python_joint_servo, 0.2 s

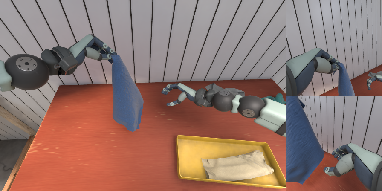R joints 90 72 80 121 12 -4 -43, 480 -118 1092, -3 80 -60, 95 21 23, 43, tips 13 11 104, 17 67 105, 4 68 105, -11 68 102. L joints 135 61 72 129 27 14 -10, 482 68 1299, 26 -77 -58, -90 2 -43, 0, tips 11 -35 104, 18 -40 105, 3 -39 104, -10 -38 102. Torso joints 802. Base. Head -3 50. Camera 132 -4 1530, 64 -3 -77, -5 -100 0
right.servo_j([1.567, 1.263, 1.395, 2.118, 0.203, -0.064, -0.749])
right.gripper.move(0.043)
right.move_thumb(0.013, 0.011, 0.104)
right.move_index(0.017, 0.067, 0.105)
right.move_middle(0.004, 0.068, 0.105)
right.move_ring(-0.011, 0.068, 0.102)
left.servo_j([2.361, 1.064, 1.254, 2.258, 0.476, 0.246, -0.172])
left.gripper.move(0.000)
left.move_thumb(0.011, -0.035, 0.104)
left.move_index(0.018, -0.040, 0.105)
left.move_middle(0.003, -0.039, 0.104)
left.move_ring(-0.010, -0.038, 0.102)
torso.move(0.802)
base.move(0.000, 0.000, 0.000)
head.move(-0.051, 0.872)

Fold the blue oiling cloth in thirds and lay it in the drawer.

right.servo_j([1.544, 1.348, 1.383, 2.148, 0.164, -0.098, -0.672])
right.gripper.move(0.050)
right.move_thumb(0.013, 0.008, 0.104)
right.move_index(0.017, 0.070, 0.105)
right.move_middle(0.004, 0.071, 0.105)
right.move_ring(-0.011, 0.071, 0.102)
left.servo_j([2.370, 1.057, 1.255, 2.260, 0.493, 0.251, -0.161])
left.move_thumb(0.018, -0.074, 0.079)
left.move_index(0.014, -0.016, 0.090)
left.move_middle(0.005, -0.029, 0.098)
